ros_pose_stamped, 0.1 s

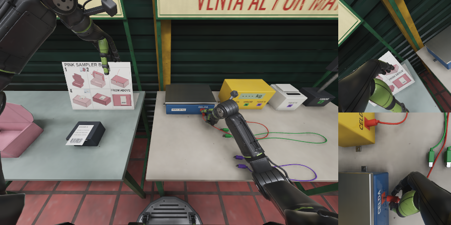R 583 -217 850, 72 50 -48, -9 -61 -78, 6, tips 11 32 124, 16 61 126, 6 45 63, -10 43 56, -22 42 51. L 545 221 1158, 0 0 -100, -100 0 0, 96, tips 15 12 123, 21 -106 124, 4 -106 125, -13 -107 122, -28 -104 102. Base. Camera 104 0 1341, 70 0 -71, 0 -100 0
right_pose: {position: {x: 0.5832, y: -0.2167, z: 0.8500}, orientation: {x: -0.833, y: 0.210, z: -0.336, w: 0.386}}
right_gripper: {position: 0.0060}
right_thumb: {thumb_x: 0.0108, thumb_y: 0.0324, thumb_z: 0.1242}
right_index: {index_x: 0.0156, index_y: 0.0614, index_z: 0.1257}
right_middle: {middle_x: 0.0064, middle_y: 0.0453, middle_z: 0.0628}
right_ring: {ring_x: -0.0100, ring_y: 0.0434, ring_z: 0.0563}
right_little: {little_x: -0.0220, little_y: 0.0419, little_z: 0.0510}
left_pose: {position: {x: 0.5453, y: 0.2213, z: 1.1583}, orientation: {x: 0.707, y: -0.707, z: -0.001, w: 0.001}}
left_gripper: {position: 0.0960}
left_thumb: {thumb_x: 0.0151, thumb_y: 0.0120, thumb_z: 0.1231}
left_index: {index_x: 0.0211, index_y: -0.1056, index_z: 0.1242}
left_middle: {middle_x: 0.0040, middle_y: -0.1062, middle_z: 0.1253}
left_ring: {ring_x: -0.0125, ring_y: -0.1069, ring_z: 0.1215}
left_little: {little_x: -0.0281, little_y: -0.1044, little_z: 0.1022}
base: {forward: 0.0000, left: 0.0000, turn_left: 0.000}

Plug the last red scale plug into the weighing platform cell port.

right_pose: {position: {x: 0.5812, y: -0.2165, z: 0.8499}, orientation: {x: -0.833, y: 0.210, z: -0.337, w: 0.386}}
right_gripper: {position: 0.0173}
right_thumb: {thumb_x: 0.0138, thumb_y: 0.0244, thumb_z: 0.1242}
right_index: {index_x: 0.0146, index_y: 0.0704, index_z: 0.1247}
right_middle: {middle_x: 0.0064, middle_y: 0.0433, middle_z: 0.0688}
right_ring: {ring_x: -0.0100, ring_y: 0.0404, ring_z: 0.0603}
right_little: {little_x: -0.0220, little_y: 0.0419, little_z: 0.0540}
left_pose: {position: {x: 0.5451, y: 0.2214, z: 1.1584}, orientation: {x: 0.707, y: -0.707, z: -0.001, w: 0.001}}
base: {forward: -0.0001, left: -0.0001, turn_left: 0.000}
